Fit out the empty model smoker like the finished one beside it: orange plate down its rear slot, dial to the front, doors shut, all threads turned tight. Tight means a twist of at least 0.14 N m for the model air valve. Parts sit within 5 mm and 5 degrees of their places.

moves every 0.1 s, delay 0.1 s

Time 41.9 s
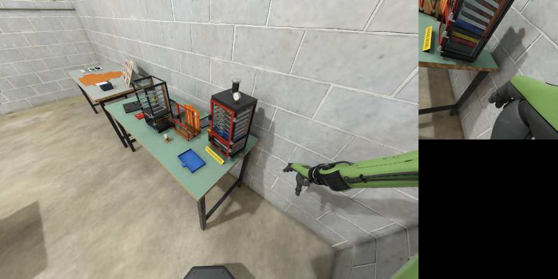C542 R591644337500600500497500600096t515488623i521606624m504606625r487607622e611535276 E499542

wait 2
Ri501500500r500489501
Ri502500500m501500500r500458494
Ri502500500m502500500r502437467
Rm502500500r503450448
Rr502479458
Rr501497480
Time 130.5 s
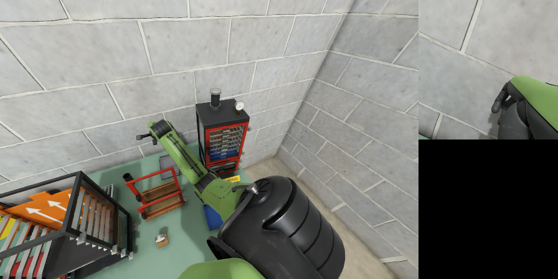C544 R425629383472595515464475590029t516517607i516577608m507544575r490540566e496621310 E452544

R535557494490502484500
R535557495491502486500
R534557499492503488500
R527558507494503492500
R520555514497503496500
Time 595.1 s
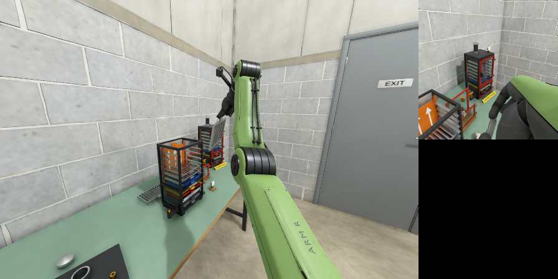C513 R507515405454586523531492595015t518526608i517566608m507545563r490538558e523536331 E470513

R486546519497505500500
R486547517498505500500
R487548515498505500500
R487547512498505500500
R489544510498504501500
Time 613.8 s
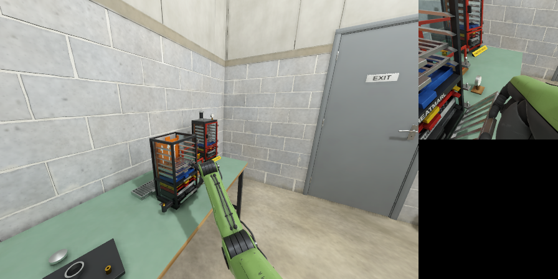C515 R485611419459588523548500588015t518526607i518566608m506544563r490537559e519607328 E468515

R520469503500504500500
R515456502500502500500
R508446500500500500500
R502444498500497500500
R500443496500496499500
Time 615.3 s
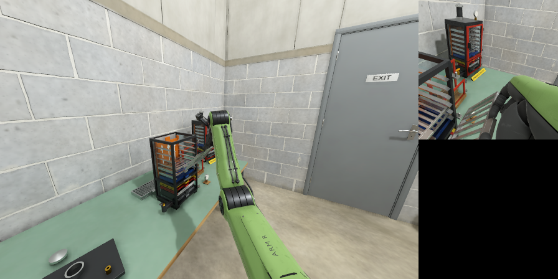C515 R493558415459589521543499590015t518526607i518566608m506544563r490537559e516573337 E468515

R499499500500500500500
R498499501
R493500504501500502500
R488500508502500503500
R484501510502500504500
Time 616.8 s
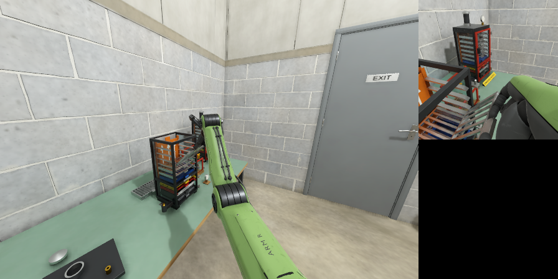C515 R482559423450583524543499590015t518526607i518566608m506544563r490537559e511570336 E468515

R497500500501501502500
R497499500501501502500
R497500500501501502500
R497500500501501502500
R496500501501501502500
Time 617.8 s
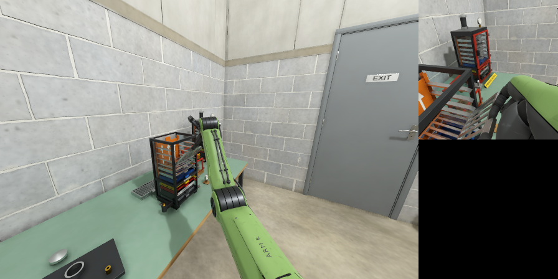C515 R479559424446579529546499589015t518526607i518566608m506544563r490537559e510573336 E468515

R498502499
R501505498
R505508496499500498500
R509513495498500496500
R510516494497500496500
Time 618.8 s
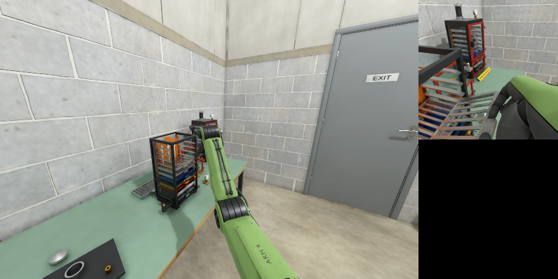C515 R483569420452583527547499588015t518526607i518566608m506544563r490537559e513582335 E468515

hold
hold
R500508500500499499500
R499516500499499498500
R497521502
R493520504500500500500
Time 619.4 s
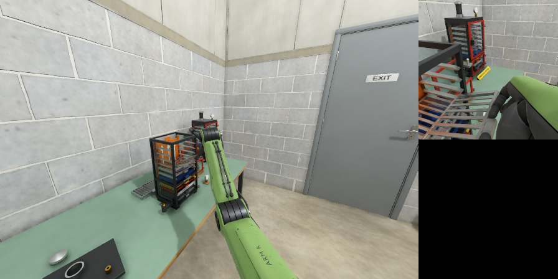C515 R483573421453584526547499588015t518526607i518566608m506544563r490537559e513584335 E468515

R489517506501500502500
R486513508502500503500
R485509509503500504500
R484508509503500505500
R484505509503500505500
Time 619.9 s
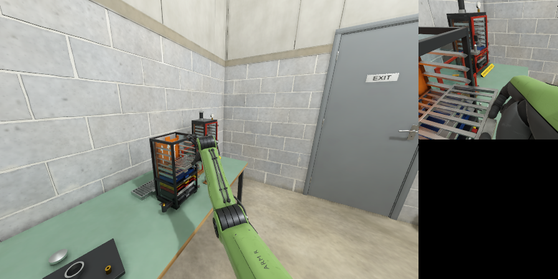C515 R478581424450582528547499588015t518526607i518566608m506544563r490537559e512588334 E468515

R484503509503500505500
R484502509503500505500
R485502508503500505500
R486501508503500505500
R486500508503500505500
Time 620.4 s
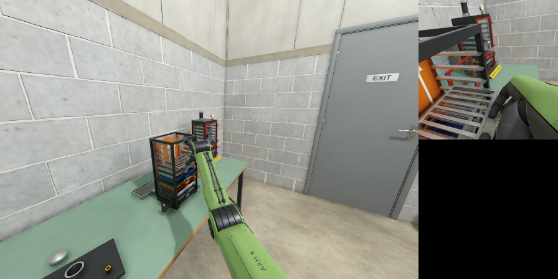C515 R469583429443576532547499588015t518526607i518566608m506544563r490537559e508587333 E468515

R486501508503500505500
R486501508503500505500
R488501507503500505500
R489501506503500504500
R493501504502500503500
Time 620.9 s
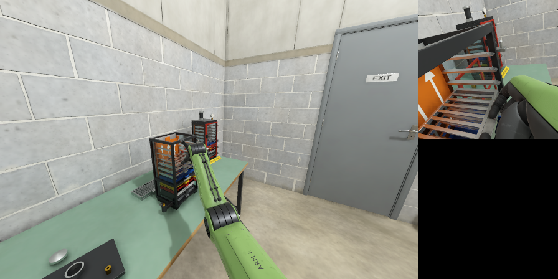C515 R462583433436569535547498588015t519526607i518566608m506544563r490537559e505586333 E468515

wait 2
Rt500513494i502486493
Rt500504498i501495498
Rt500499500i500501500
Rt500497500i500502500
Rt500496500i500504500
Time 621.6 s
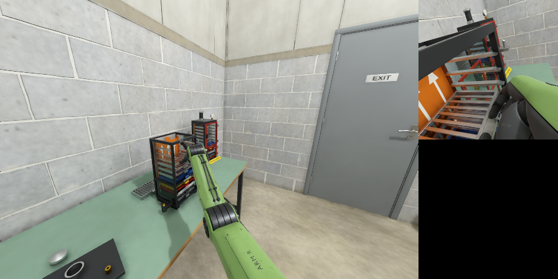C515 R460583434435566537547498588015t518525607i517566608m506544563r490537559e505586333 E468515

Rt500495500i500505500
Rt498494500i499509500m500499505r500501503
Rm500500506r500501504
Rt499498499i499504499m500500506r500502506
Rm500500506
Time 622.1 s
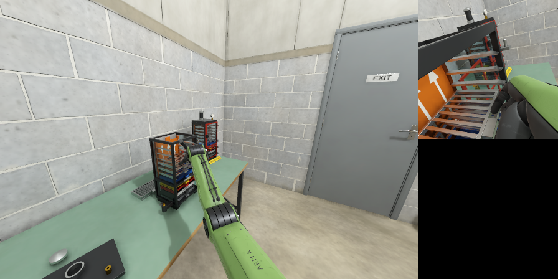C515 R460583434435566536547498588028t516518607i516576608m506544568r490538562e505585333 E468515

Rm500500505
Rr500501501
hold
Rm500500501
hold
R501500499
R507500496500501499500
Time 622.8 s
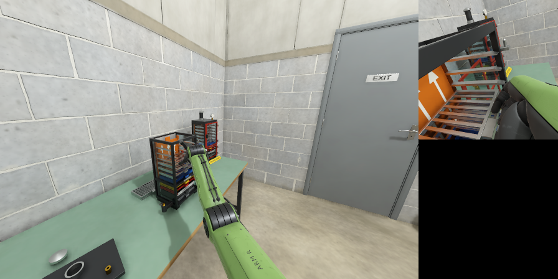C515 R460583434435566537547498588027t517518606i516576607m506544574r490540566e505585333 E468515

R514499492500502499500
R521497488500503498500
R524494486501503498500
R523493486501503498500
R518494487500503498500
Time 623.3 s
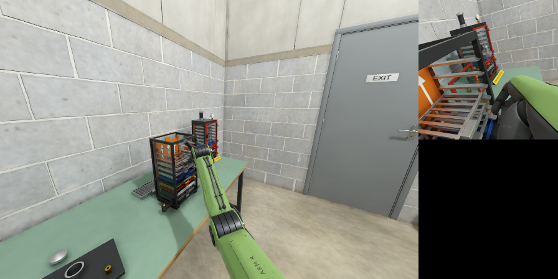C515 R469581429438568540551496586027t517518606i516576607m506544574r490540566e509592332 E468515

R511496492
hold
hold
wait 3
R499499500
hold
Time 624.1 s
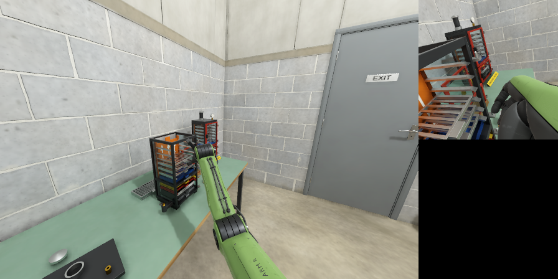C515 R473580426440569541553495585027t517518606i516576607m506544574r490540566e512595332 E468515

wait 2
E492504
E468516
E435531
E405546
E390553
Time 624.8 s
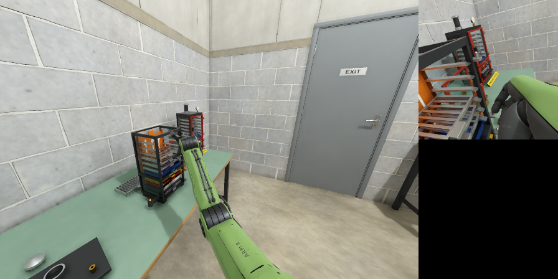C519 R445578421435569532540495592027t517518606i516576607m506544574r490540566e497593333 E459519

E396550
E422538
hold
hold
hold
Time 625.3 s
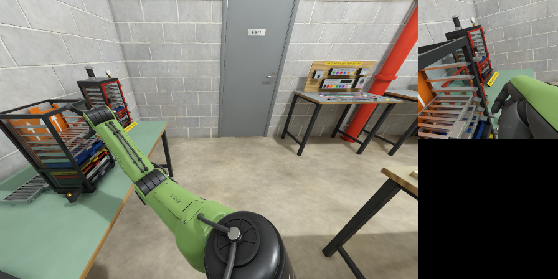C531 R368573382427569502498495600027t517518606i516576607m506544574r490540566e452588323 E435531

hold
hold
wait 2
R502488502502500502500t499499500i500501500
R505475505504501503500
R510460507506501505500
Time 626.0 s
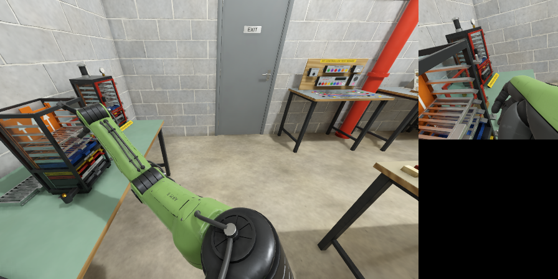C531 R367570381426567502497494600028t516517606i516577607m506544574r490540566e451588323 E434532

R513452507506501506500t500499500
R515447507507502507500
R517446507508502507500
R519447506508502507500
R520447505508502507500
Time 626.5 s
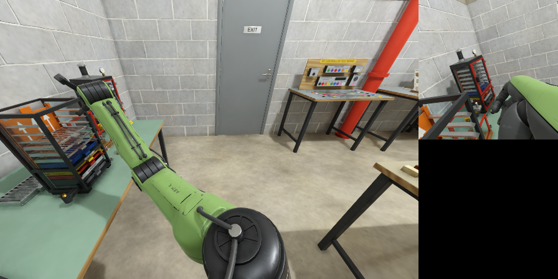C531 R374545385419558512501481598029t516517607i516577607m506544574r490540566e452580327 E434532

R521448504508502507500
R523448503508502507500
R525450502507502507500
R526451501507503507500
R527452500508503507500
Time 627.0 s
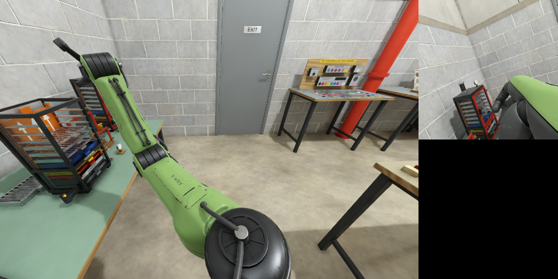C531 R385518387414546522507469595029t516517607i516577607m506544574r490540566e453570331 E434532

R527455498507502507500
R523464498506502506500
R517475499504502504500
R508488500
R503496500
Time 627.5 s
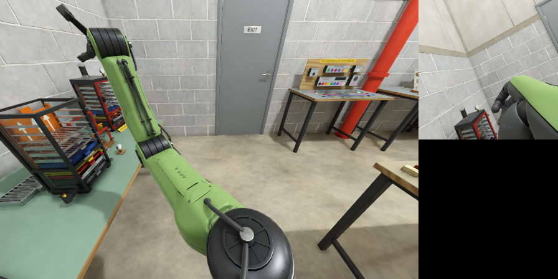C531 R396499387411535529514461591029t516517607i516577607m506544574r490540566e456563334 E434532

hold
hold
B500500496
B500500485
B500500468
B500500452
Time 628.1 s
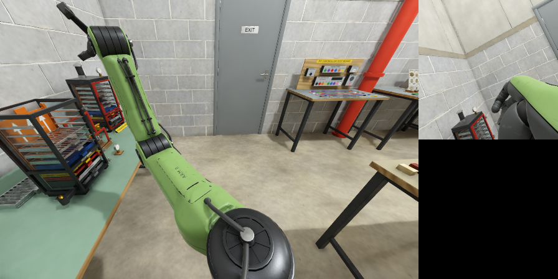C531 R396499387411535529514461591029t516517607i516577607m506544574r490540566e455563334 E434532

R502499501 B500500439
R502499501 B500500430
B500500426
B500500427
B500500432
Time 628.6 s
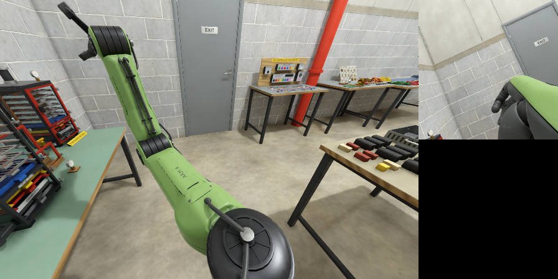C531 R397499387411535529515461591029t516517607i516577607m506544574r490540566e453562333 E434532

B500500441
B500500454
R499500499 B500500470
hold
R497501498 B508500498
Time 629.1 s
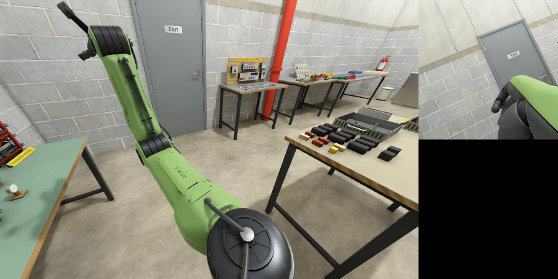C531 R397499387411534529514461591029t516517607i516577607m506544574r490540566e455562334 E434532

B523500502
B540500501
B552500500
R497502502 B558500500
B559500500
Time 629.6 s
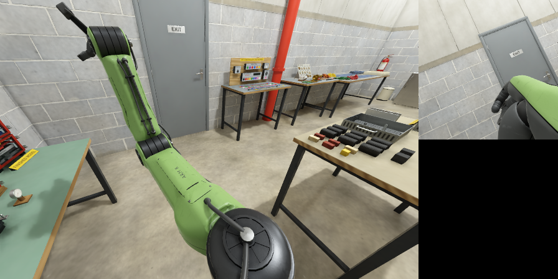C531 R396499387411535529514461591029t516517607i516577607m506544574r490540566e459563333 E434532

B555500500
B546500500
B531500500
B514500500
B503500503
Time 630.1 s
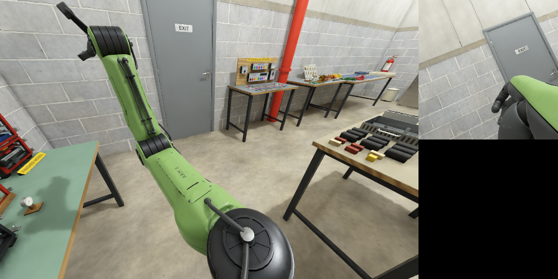C531 R396500387411535529514461591029t516517607i516577607m506544574r490540566e458562333 E434532

B499500509
B499500518
B500500526
R497501499 B500500534
B500500541
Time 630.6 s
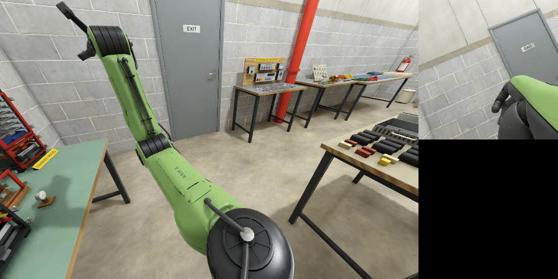C531 R396499387411535529514461591029t516517607i516577607m506544574r490540566e458562335 E434532

B500500548
R499500499501500500500 B500500554
B500500560
R499500499500500500500 B500500565
B500500571
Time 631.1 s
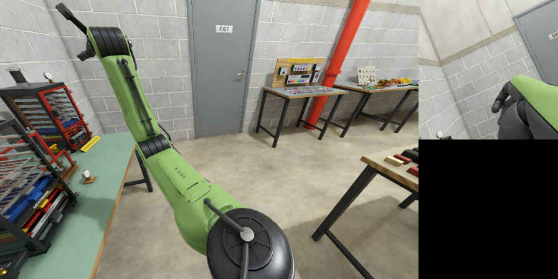C531 R396499386411534529514460591029t516517607i516577607m506544574r490540566e459563335 E434532

B500500576
B500500580
B500500582
R500499499 B500500585
B500500587
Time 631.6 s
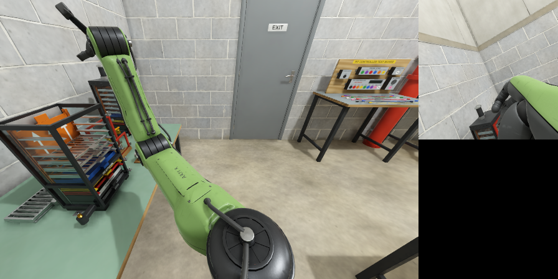C531 R396499386411534529514461591029t516517607i516577607m506544574r490540566e459563336 E434532

B500500589
R499500499 B500500590
B500500590
B500500589
B500500587
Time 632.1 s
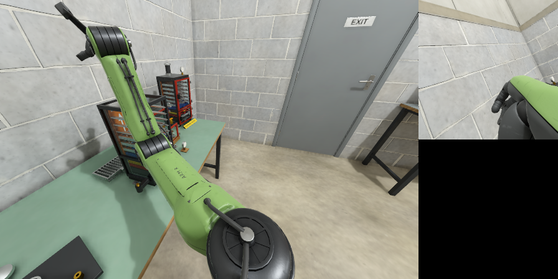C531 R396499386410534528514461591029t516517607i516577607m506544574r490540566e459563336 E434532

B500500585
B500500582
B500500578
B500500573
R501499500 B500500569
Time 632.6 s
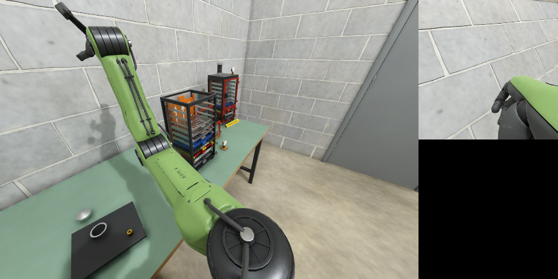C531 R396499386411534528514461591029t516517607i516577607m506544574r490540566e459563335 E434532

B500500564
B500500558
R500500500 B500500551
R501500500 B500500545
B500500538
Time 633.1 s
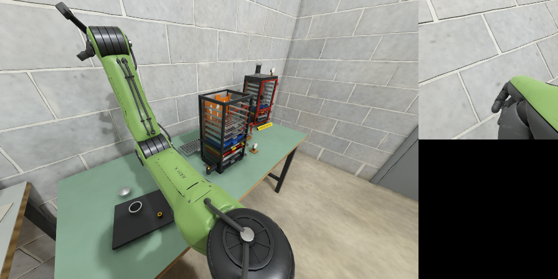C531 R396499387411534529514461591029t516517607i516577607m506544574r490540566e458563335 E434532

B500500530
B500500522
R501500501 B500500515
R502500501
hold
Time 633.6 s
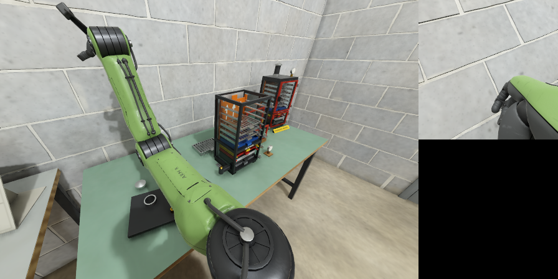C531 R396499387411534529514461591029t516517607i516577607m506544574r490540566e456563334 E434532

hold
hold
hold
R500509507498501498500
R501520515496503496500
R503533524494504494500
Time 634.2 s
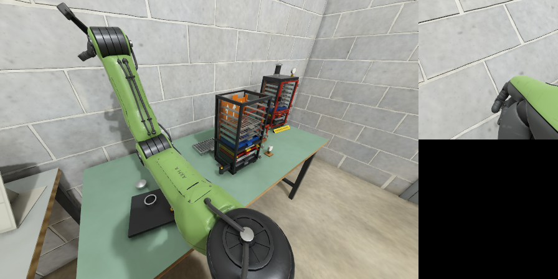C531 R396500388411535529514461591029t516517607i516577607m506544574r490540566e456563335 E434532

R504541528492505492500
R506545530491506491500
R509546530491506491500
R511546529491506491500
R514547529491506491500
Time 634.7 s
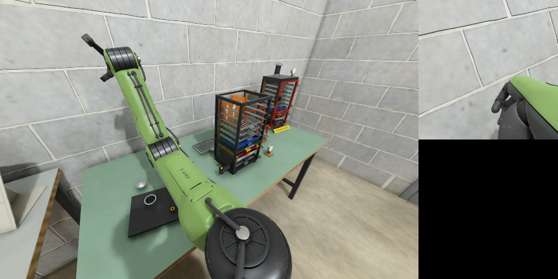C531 R399521401419551531518472594029t516517607i516577607m506544574r490540566e462568338 E434532

R516547527491507491500
R518547526491507491500
R520546525491507492500
R522546524491507492500
R525546522491507491500
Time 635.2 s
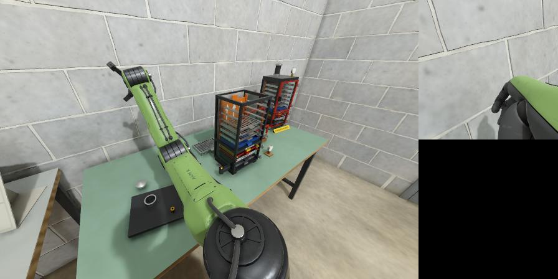C531 R407545415432567530525484595029t516517607i516577607m506544574r490540566e469573341 E434532

R527545521491507491500
R529544519492508492500
R530543518492508492500
R533543517492508491500
R534542516491508491500
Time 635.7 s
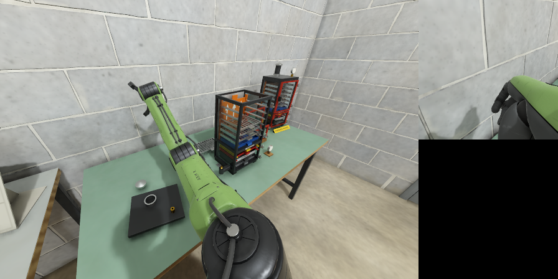C531 R421569426447580527536493593029t516517607i516577607m506544574r490540566e476578344 E434532

R536541514492508492500
R538540512492509492500
R540538511492509492500
R542537510492509492500
R543535508492509491500
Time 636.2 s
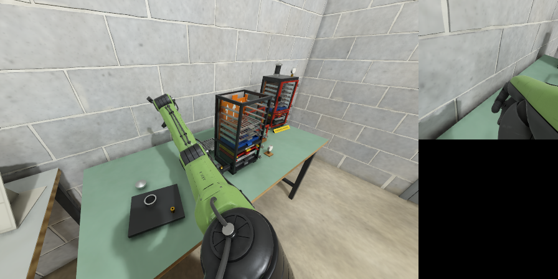C531 R440590433463590521549501587029t516517607i516577607m506544574r490540566e484580347 E434532

R544534507492509491500
R545532505493509492500
R547531504493510492500
R549529502493510492500
R550527500493510492500
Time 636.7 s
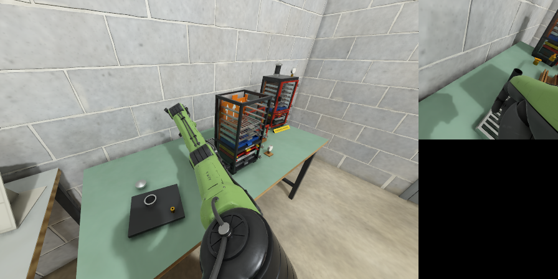C531 R464608437479597513563504578029t516517607i516577607m506544574r490540566e493582348 E434532

R550524499493510492500
R551523497493510492500
R551520496494510492500
R549518494494510492500
R539512495495508494500
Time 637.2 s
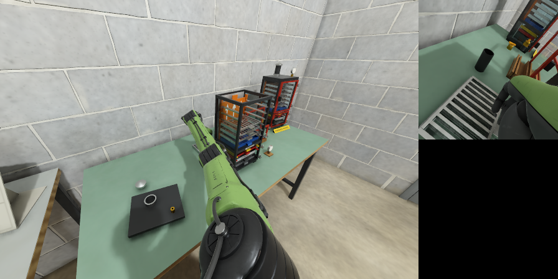C531 R490620436494600503576502565029t516517607i516577607m506544574r490540566e501583350 E434532

R527508496497506496500
R515504497499503497500
R507502498
hold
R500499499500500500500
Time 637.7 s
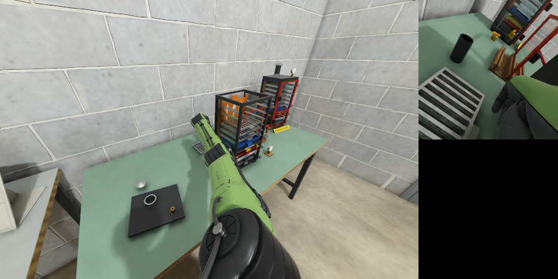C531 R503624435501600498582500557029t516517607i516577607m506544574r490540566e506582350 E434532

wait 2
R499507501
R498515502501500501500
R498520502
R498520502501500501500
R499520501
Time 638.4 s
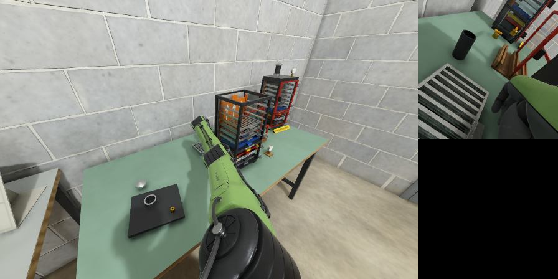C531 R503629435501600499582500557029t516517607i516577607m506544574r490540566e505584350 E434532

R500518500501500500500
R500511500
hold
R499500500
hold
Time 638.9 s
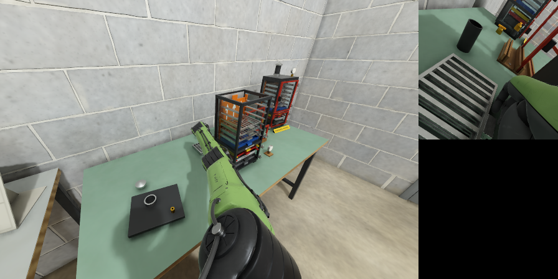C531 R502636435500600500582500557029t516517607i516577607m506544574r490540566e503586349 E434532

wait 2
Rt501505500i501495500
hold
Ri500495500
Rt500503500i500495500
Ri500495501
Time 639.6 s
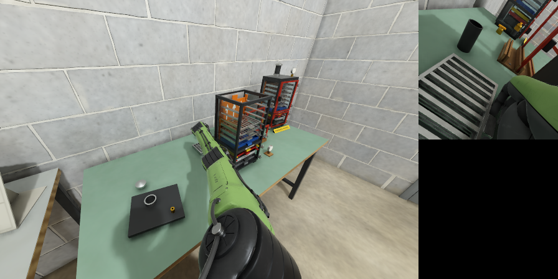C531 R502636435500600500582500557022t517521607i517572607m506544574r490540566e503586349 E434532

Ri500495501
Rt500503500i500498500
Rt501503500i500501500
hold
Rt500504498i501492497m500500499r500500499
Rt501510496i503486494m500500497r500500497
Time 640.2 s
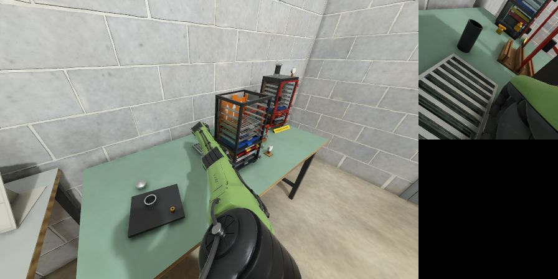C531 R502636435500600500582500557016t517525607i517569608m506544574r490540566e503586349 E434532

Rt501515493i503482491
Ri503484492m500500497r500500497
Rt502518493i504483492m500500497r500500497
Rm500500497
Rm500500497r500501497
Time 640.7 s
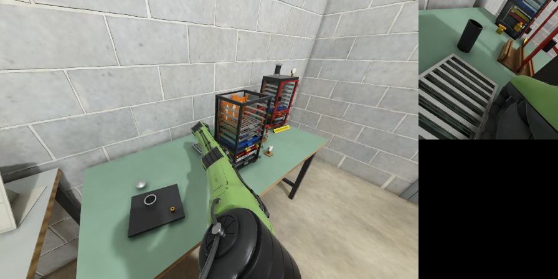C531 R502636435500600500582500557014t518526607i519566608m506544570r490540561e503586349 E434532

Ri499483491m500500497r500501497
hold
Rm500500497r500501498
R500501500
hold
